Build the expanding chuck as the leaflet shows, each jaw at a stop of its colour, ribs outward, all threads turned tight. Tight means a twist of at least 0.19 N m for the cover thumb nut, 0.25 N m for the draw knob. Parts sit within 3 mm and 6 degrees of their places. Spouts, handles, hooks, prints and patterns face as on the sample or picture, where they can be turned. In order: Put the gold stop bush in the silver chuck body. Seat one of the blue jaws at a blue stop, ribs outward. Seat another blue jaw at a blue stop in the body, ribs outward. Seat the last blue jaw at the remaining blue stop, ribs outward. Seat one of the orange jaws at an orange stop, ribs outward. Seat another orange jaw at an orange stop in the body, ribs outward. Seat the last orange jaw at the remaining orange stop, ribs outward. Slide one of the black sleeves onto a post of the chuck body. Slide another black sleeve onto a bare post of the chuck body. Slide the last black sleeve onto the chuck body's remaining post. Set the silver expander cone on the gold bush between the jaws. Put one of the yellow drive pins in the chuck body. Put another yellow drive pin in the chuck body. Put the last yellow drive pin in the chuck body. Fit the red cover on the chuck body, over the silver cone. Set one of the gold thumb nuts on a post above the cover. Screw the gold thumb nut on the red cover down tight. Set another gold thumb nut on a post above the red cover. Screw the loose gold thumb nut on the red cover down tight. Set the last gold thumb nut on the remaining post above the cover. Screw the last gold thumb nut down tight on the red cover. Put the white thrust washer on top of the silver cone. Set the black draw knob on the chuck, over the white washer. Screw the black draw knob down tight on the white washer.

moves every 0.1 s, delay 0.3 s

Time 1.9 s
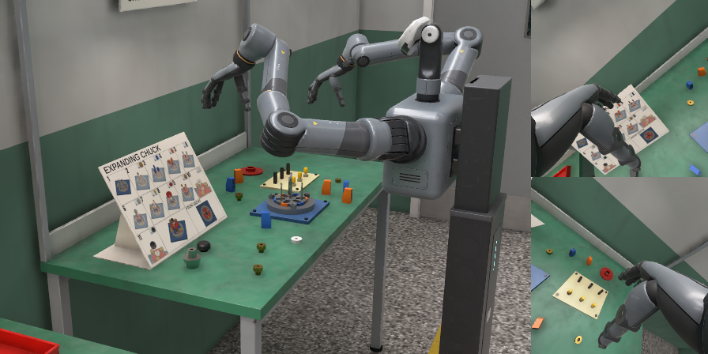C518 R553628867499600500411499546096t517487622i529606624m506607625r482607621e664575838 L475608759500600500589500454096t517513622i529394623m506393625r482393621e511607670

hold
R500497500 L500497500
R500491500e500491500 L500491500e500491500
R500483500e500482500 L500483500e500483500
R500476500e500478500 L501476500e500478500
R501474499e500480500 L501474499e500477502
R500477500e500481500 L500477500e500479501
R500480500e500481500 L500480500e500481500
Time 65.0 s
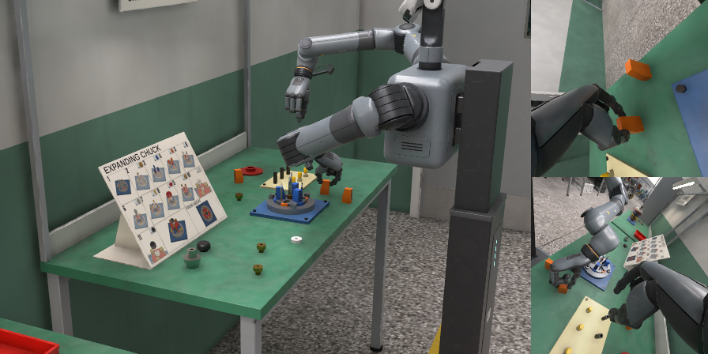C518 R530640861499600500454500411015t517524623i525569625m506544575r487541566e620574860 L554690836486584552401492485009t516472623i525436625m506456572r487460564e522631724

L500482500
L500487500m500500497r500499497
hold
Lm500500497r500499498
L500500500
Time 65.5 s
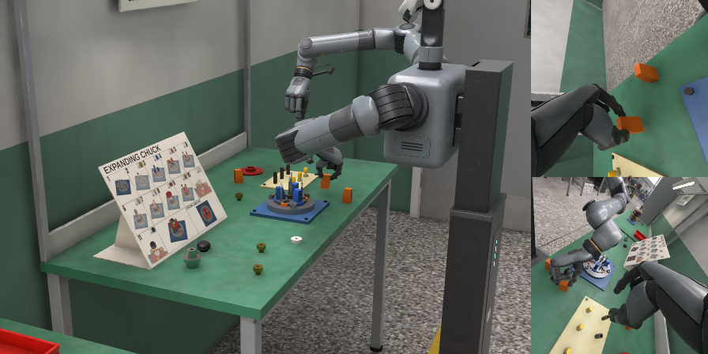C518 R530640861499600500454500411015t517524623i525569625m506544575r487541566e620574860 L554683836486584552401492485009t516472623i525436625m506456568r487460560e520628723

Lm500499498r500499499
hold
L500499499
L497493495e495494496
L493486488e490491488
L487482476500497499500
L481480466500493498500
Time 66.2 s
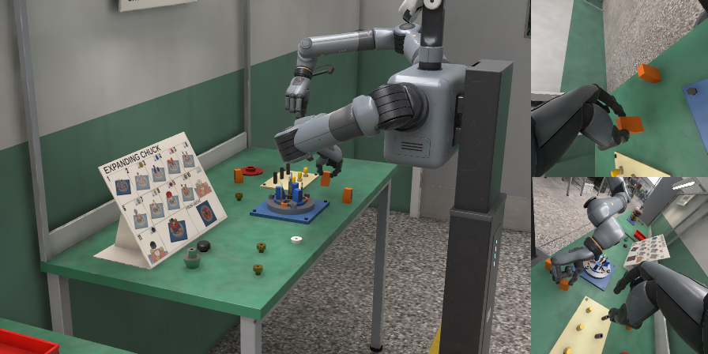C518 R530640861499600500454500411015t517524623i525569625m506544575r487541566e620574860 L554682836486585551401492485010t516472623i525436625m506455564r487458557e520627723

L476478457500490498500
L473478452500488498500t503490498r500499499
L472481451500487498500
R500500500 L474485453500487497500
L478495461500491498500
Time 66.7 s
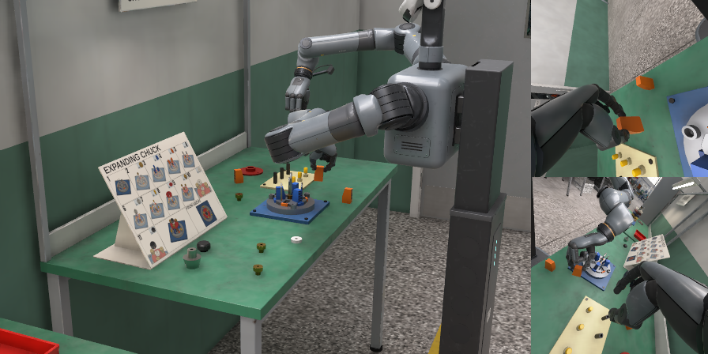C518 R530640861499600500454500411015t517524623i525569625m506544575r487541566e620574861 L544672819482585550404495474010t516472623i525436625m506455564r487458557e512623700

L483506470500496499500
L490517484
L496523495499499500500
L500523500
L501518501e501504502
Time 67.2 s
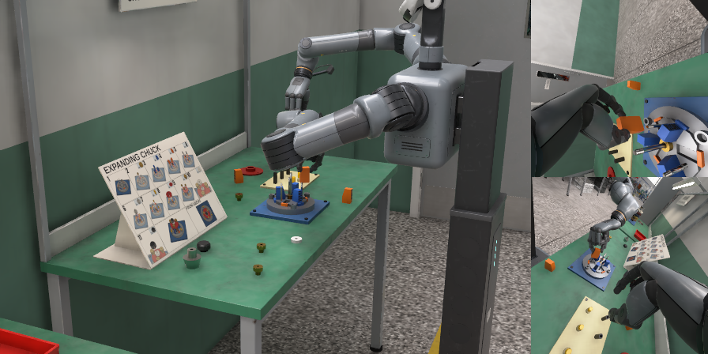C518 R530640861499600500454500411015t517524623i525569625m506544575r487541566e620574861 L532669798477585547409498458010t517472623i525436625m506455564r486457556e512621679

L500509500
L500503499
hold
hold
hold
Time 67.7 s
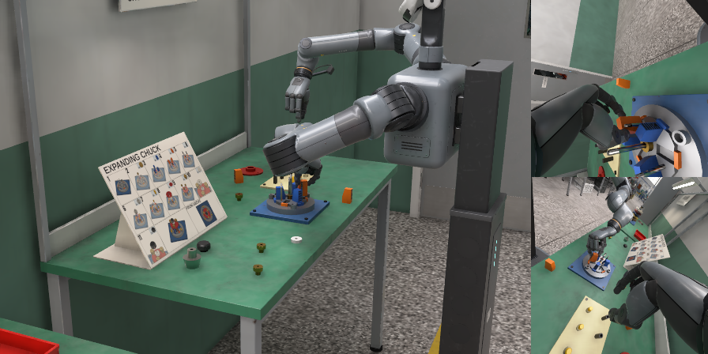C518 R530640862499600500454500411015t517524623i525569625m506544575r487541566e620574861 L532678798476585546409498458010t517472623i525436625m506455564r486457556e513623679

L499501501500502501500
L497502502500503502500
L497503501
L499504500500501501500
hold
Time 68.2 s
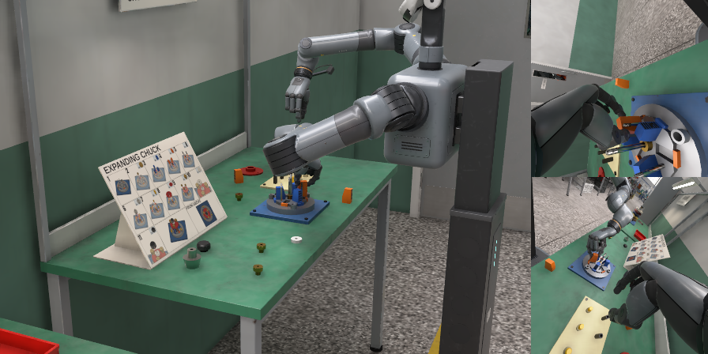C518 R530640861499600500454500411015t517524623i525569625m506544575r487541566e620574861 L531679798476585547408496460010t517472623i525436625m506455564r486457556e513623680

hold
hold
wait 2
L499501500
L499503501
L500504501
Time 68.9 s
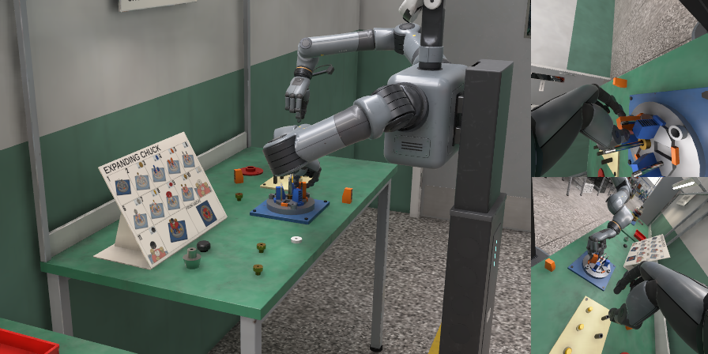C518 R530640861499600500454500411015t517524623i525569625m506544575r487541566e620574861 L531680798476585547408496461010t517472623i525436625m506455564r486457556e513624680

L501504500
L501505500
L500506500
hold
hold
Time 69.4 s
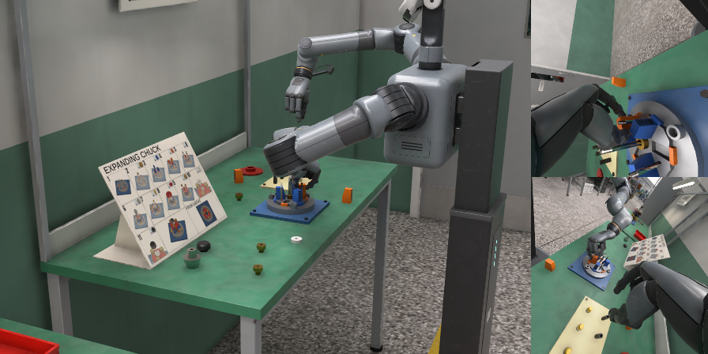C518 R530640861499600500454500411015t517524623i525569625m506544575r487541566e620574861 L531682799476585547408495461010t517472623i525436625m506455564r486457556e513625681

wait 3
Lt501495499i500505499
Lt499500500i500501500
Lt500501500i500499500
Lt500502500i500499500
Lt500502500i500498500
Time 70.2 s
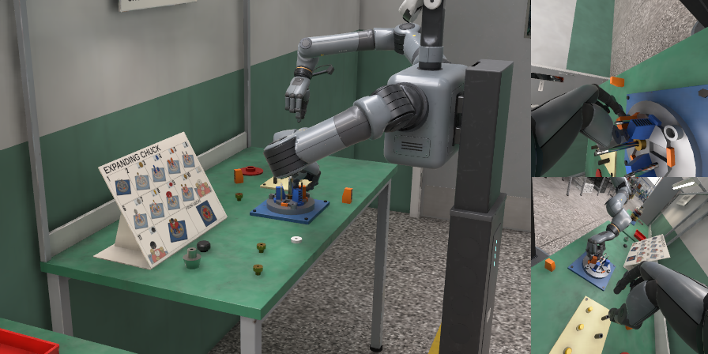C518 R530640861499600500454500411015t517524623i525569625m506544575r487541566e620574861 L531683799476585547408496461010t517472623i525435625m506455564r486457556e513625681

Lt500502500
hold
Li500499500m500501503r500501503
Lm500501507r500502506
Lm500501507r500503506
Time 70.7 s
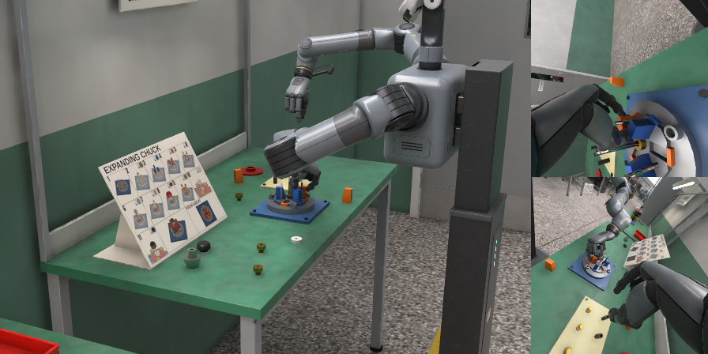C518 R530640861499600500454500411015t517524623i525569625m506544575r487541566e620574861 L531683799476585547408496461015t517475623i525433625m506455564r486457556e513625681

L500494500i500499500m500500506r500502506
L500484500m500500504r500501505
L507477502500501500500t500505500i500495500m500500503
L517474506500503500500m500500502
L530479513500509501500
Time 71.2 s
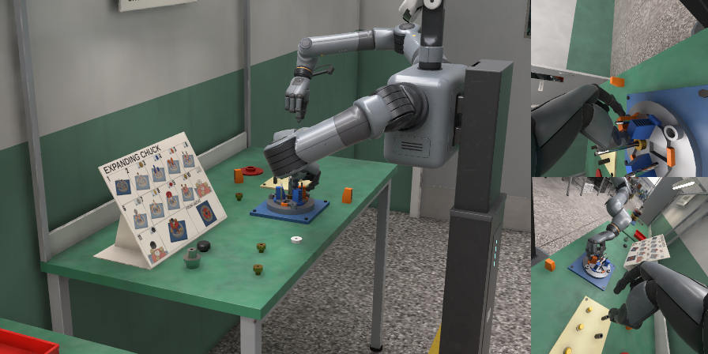C518 R530640861499600500454500411015t517524623i525569625m506544575r487541566e620574861 L531681799476585547408496461015t517475623i525432625m506456572r487460564e513624681

L543490519500518501500
L552499522500525501500
L555503524500526502500
L553506522500523502500
L546508519500517501500
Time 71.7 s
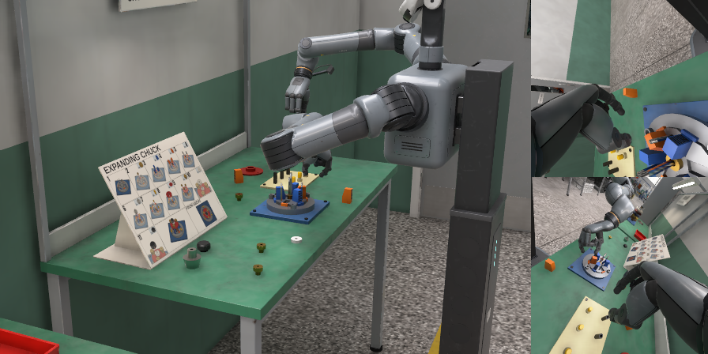C518 R530640861499600500454500411015t517524623i525569625m506544575r487541566e620574861 L546672805484584551402494479022t517480623i526427625m506456575r487460566e511623693

L532512512500510500500
L514516505501504500500
L502515500
L499507499
hold
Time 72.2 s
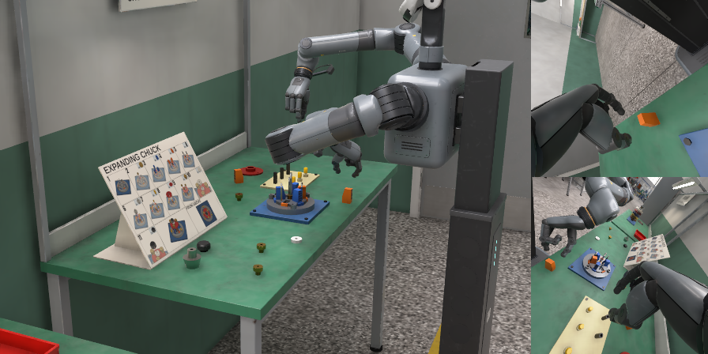C518 R530640862499600500454500411015t517524623i525569625m506544575r487541566e620574861 L570677815499585553401492511022t517480623i526427625m506456575r487460566e515627711

hold
L500500500
hold
hold
L500509500e500500502
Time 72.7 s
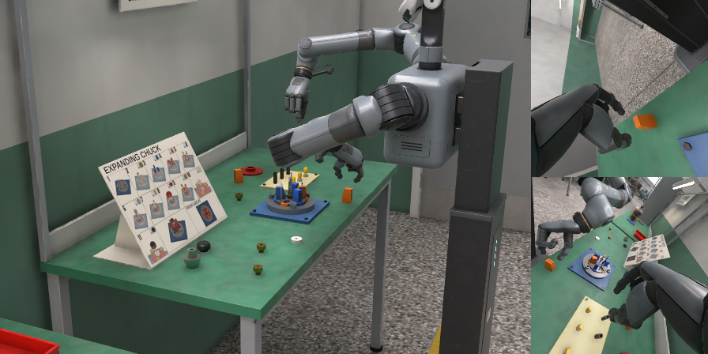C518 R530640861499600500454500411015t517524623i525569625m506544575r487541566e620574861 L570679814499584554401492511022t517480623i526427625m506456575r487460566e516628711

L500517501500501500500
L500520501
L500519500
L500516499
L500511500
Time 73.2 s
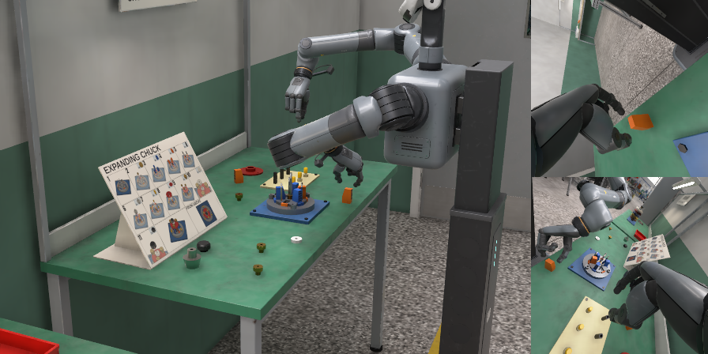C518 R530640861499600500454500411015t517524623i525569625m506544575r487541566e620574860 L570685815500584554401492512022t517480623i526427625m506456575r487460566e516629711

L500505500
hold
hold
Lt500496500i499504500
Lt500494500i499506500
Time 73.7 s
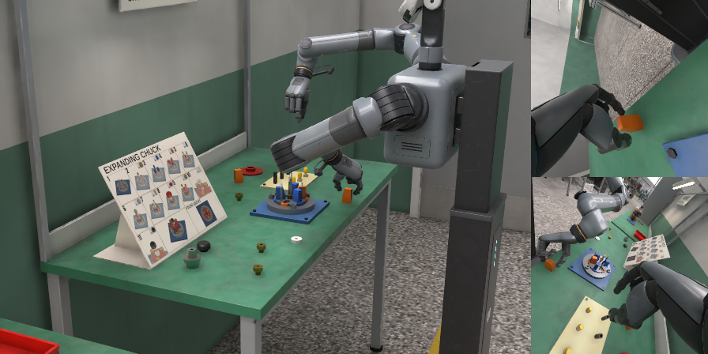C518 R530640861499600500454500411015t517524623i525569625m506544575r487541566e620574860 L570690815500584554401492512022t517480623i526427625m506456575r487460566e518631712

Li499506500
Lt500496500i499506500
Lt500496500i499506500
Lt500496500i499507499
Lt501499500i500503499
Lt501495499i500506498m500500499r500500499
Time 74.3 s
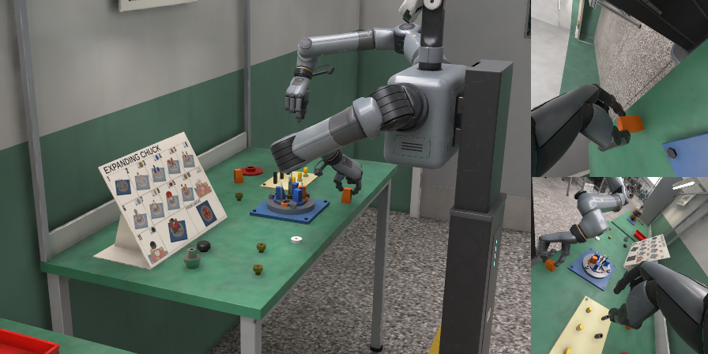C518 R530640861499600500454500411015t517524623i525569625m506544575r487541566e620574860 L570690815500584554401492512012t517474624i525435625m506456575r487460566e518631711

Lt501491498i499509497m500500497r500500497
Lt501489497i499510497
Lt501489497i499511496m500500497r500500497
L500494500m500500497r500500497
L500488500t502490498m500500497
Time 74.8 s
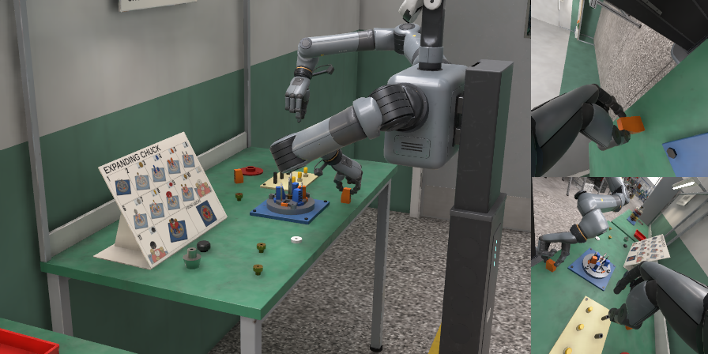C518 R530640861499600500454500411015t517524623i525569625m506544575r487541566e620574860 L570690815500584554401492512010t516473624i525437625m506456573r487460564e518631711

L500483500i499511497m500500497r500500497
L501481500
L501487500m500500497r500499497
hold
Lm500500497
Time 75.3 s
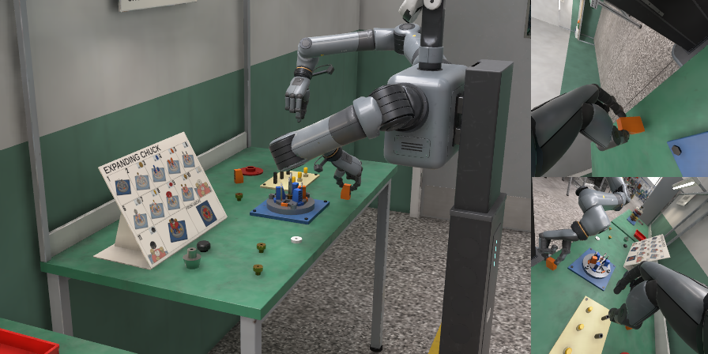C518 R530640861499600500454500411015t517524623i525569625m506544575r487541566e620574860 L570685815500584554401492512010t515473623i525437625m506456568r487460560e516629711

Lt503489498m500499498r500499499
hold
hold
L493492498m500500499r500499499
L486485497500499500500
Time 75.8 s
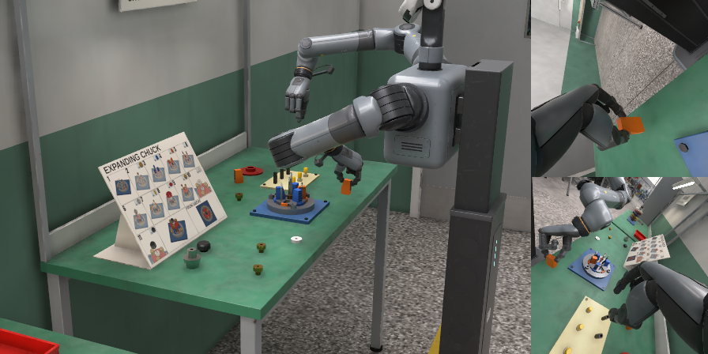C518 R530640861499600500454500411015t517524623i525569625m506544575r487541566e620574860 L570683815500584554401492512010t516473624i525437625m506456564r487459557e516628711

L481484497500492500500
L481487497499484499500
L484490497499477499500
L488493497500472500500
L489494497500470500500
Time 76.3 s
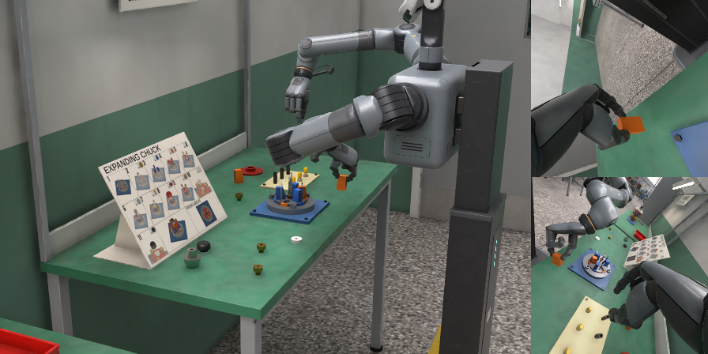C518 R530640862499600500454500411015t517524623i525569625m506544575r487541566e620574860 L563677814495584554400492504010t516473624i525437625m506455563r486457556e514626706

L489493498500470500500
L487493498500470500500
L486493499500470500500
L485493499500469500500
L483492499501469500500e518525500
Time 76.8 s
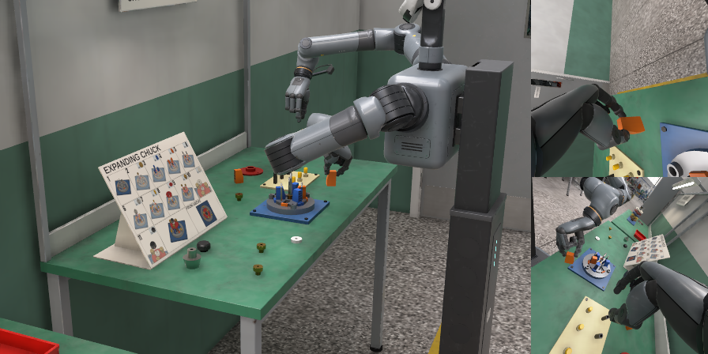C518 R530640861499600500454500411015t517524623i525569625m506544575r487541566e620574860 L555673812470585544412493453010t516473624i525437625m506455563r486457556e516632698

L482492499501469500500
L481492499500469500500
L480492499500470501500
L480492499500470501500
L480492499500469501500
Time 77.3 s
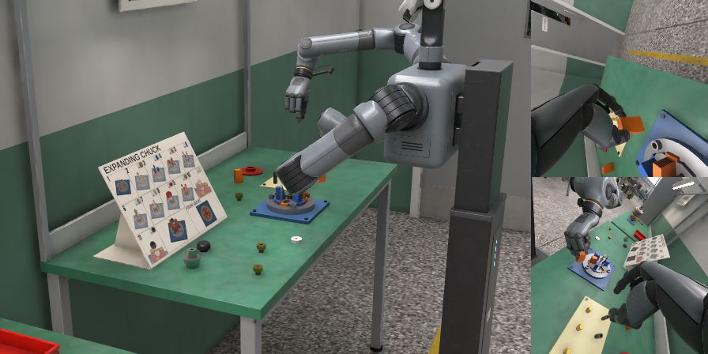C518 R530640861499600500454500411015t517524623i525569625m506544575r487541566e620574861 L545669811452585522452495412010t516473624i525437625m506455563r486457556e524644699

L480492499500469501500
L481493500500469501500
L482494500500470501500
L483495500500470501500
L483495500500469501500
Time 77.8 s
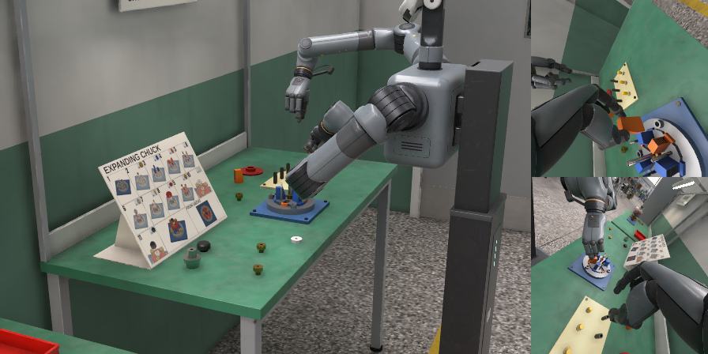C518 R530640861499600500454500411015t517524623i525569625m506544575r487541566e620574861 L534664809448585493507496400010t516473624i525437625m506455563r486457556e530648709

L484496500500469501500e510496527
L485496500500470500500
L485497499500472501500
L485498500500476501500e527507523
L481507498500484501500e525512511
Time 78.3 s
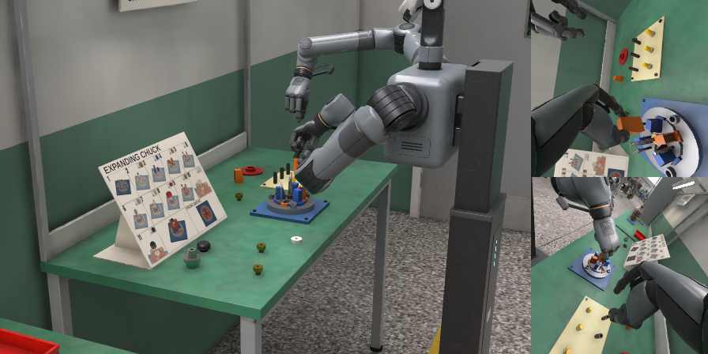C518 R530640861499600500454500411015t517524623i525569625m506544575r487541566e620574860 L526662808460585466561497421010t516473624i525437625m506455563r486457556e536647723

L478520495
L482528495
L492530497
L499527499
L501521500
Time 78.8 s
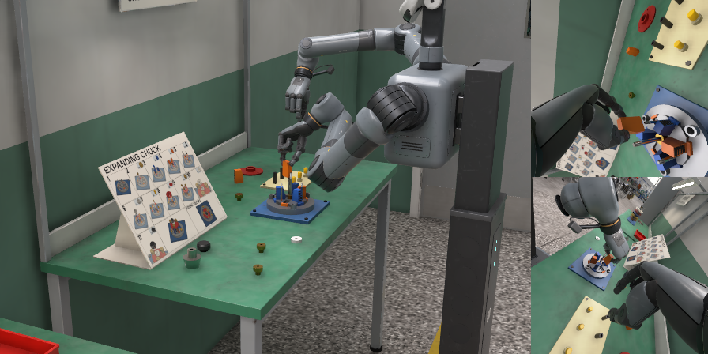C518 R530640862499600500454500411015t517524623i525569625m506544575r487541566e620574860 L516667807472585455582497443010t516473624i525437625m506455563r486457556e543651727

L501512500
hold
hold
hold
hold
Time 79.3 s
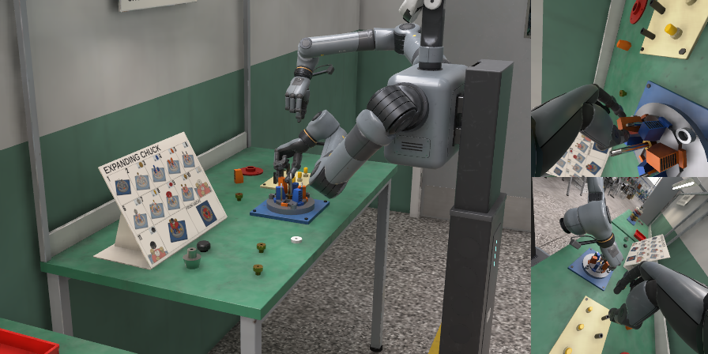C518 R530640862499600500454500411015t517524623i525569625m506544575r487541566e620574860 L515678806471585455582498442010t516473624i525437625m506455563r486457556e545653724

L503502500500500499500
L504504499499500499500
L503503499
hold
hold
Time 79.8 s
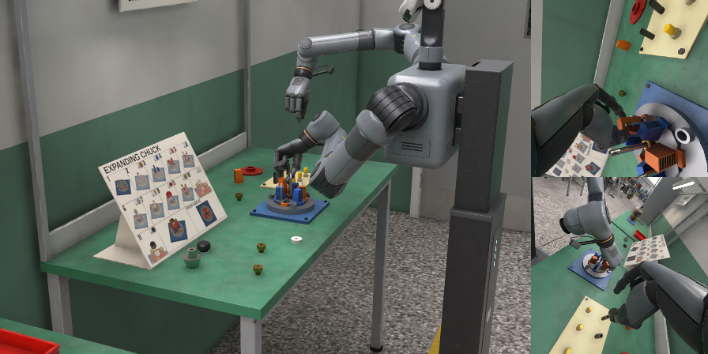C518 R530640862499600500454500411015t517524623i525569625m506544575r487541566e620574860 L516678806472585455582497442010t516473624i525437625m506455563r486457556e545653724

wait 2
L500501500
L500503500500501500500
L501505500
L501505500
L500505500
L500505500
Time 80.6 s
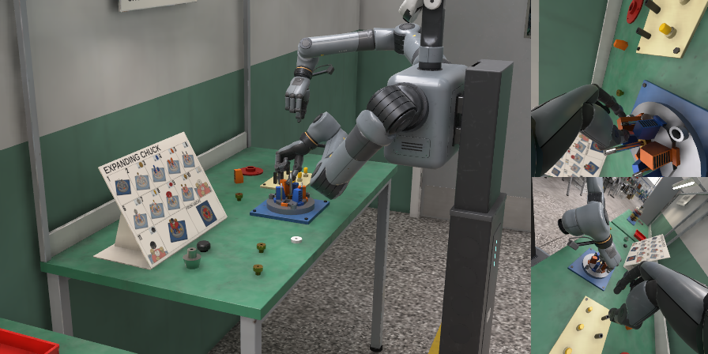C518 R530640861499600500454500411015t517524623i525569625m506544575r487541566e620574860 L516680806471585455581496442010t516473624i525437625m506455563r486457556e546654724

hold
L500501499
hold
hold
hold
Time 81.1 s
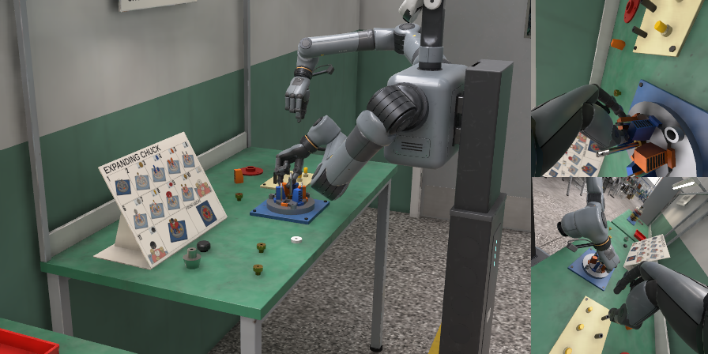C518 R530640861499600500454500411015t517524623i525569625m506544575r487541566e620574860 L517682806471585455581496442010t516473624i525437625m506455563r486457556e546654724

hold
Re502509503
R500500499e504516505
Re505518505
Re504520505
Re504519504
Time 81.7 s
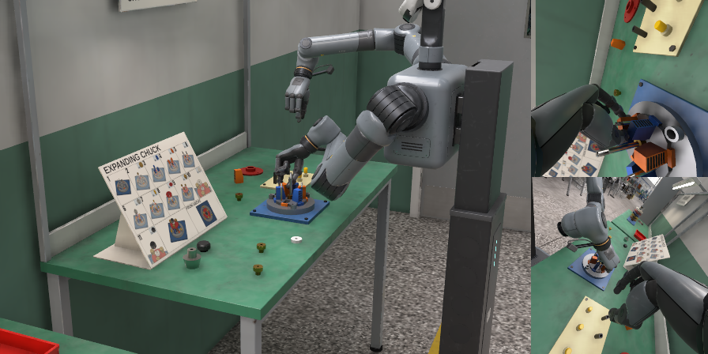C518 R529640861499600500454500411015t517524623i525569625m506544575r487541566e621577862 L516682806471585455581496442010t516473624i525437625m506455563r486457556e546654724

Re503518503 L500500500
Re501519503
Re501523503 Lt503489497
Re501523502
Re499523501 Le500501500
